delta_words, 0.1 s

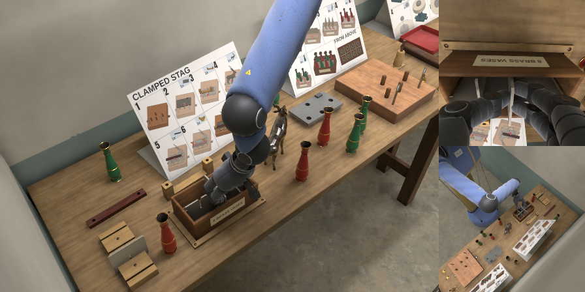R -39 842 683, -30 91 29, -80 -8 -59, 0, tips 0 -12 176, 15 9 178, -15 10 177. Base. Camera 1748, -4 70 71, 100 5 0

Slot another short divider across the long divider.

R down 7 tipaway 0t500511495i500492497m500493497 B500500500
